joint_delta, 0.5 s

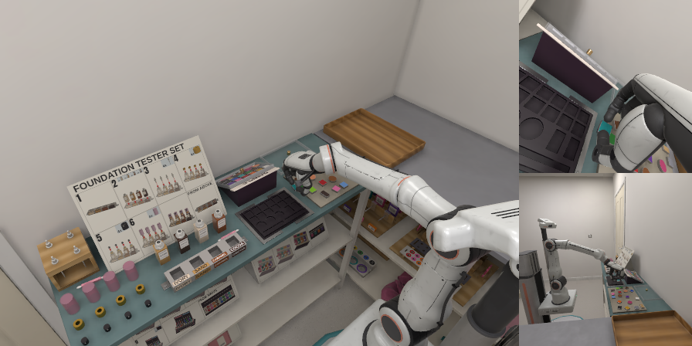R joints 10 -7 115 -10 33 -15, 607 -88 54, 9 -11 -99, 99 -8 10, 8, tips 25 45 155, 25 86 157, 9 64 89, -15 60 80, -31 59 72. Torso joints 296. Base. Camera -45 585 930, 60 -46 -66, -61 -79 0

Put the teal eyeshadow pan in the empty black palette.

R370498538352469715492t501508497i501492497m500499501r500500500l501500500 B500500500
